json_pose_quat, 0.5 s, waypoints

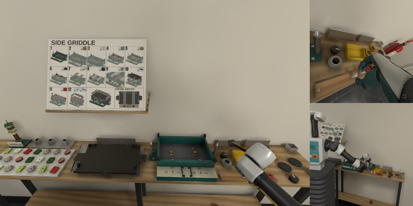R 403 -565 72, 0 0 -100, 50 -87 0, 27, tips 15 26 124, 23 67 125, 6 68 125, -10 40 66, -21 39 59. Base. Head -13 28. Camera 86 -27 680, 85 -20 -49, -23 -97 0
{"arm": {"position": [0.403, -0.565, 0.072], "rotation": [0.000, 0.966, 0.257, -0.001], "gripper": 0.027, "thumb": [0.015, 0.026, 0.124], "index": [0.023, 0.067, 0.125], "middle": [0.006, 0.068, 0.125], "ring": [-0.010, 0.040, 0.066], "little": [-0.021, 0.039, 0.059]}, "base": [0.000, 0.000, 0.000], "head": [-0.228, 0.491]}

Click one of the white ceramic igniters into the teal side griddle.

{"arm": {"position": [0.406, -0.565, 0.044], "gripper": 0.016, "thumb": [0.015, 0.033, 0.124], "index": [0.023, 0.063, 0.125], "middle": [0.006, 0.062, 0.125]}}
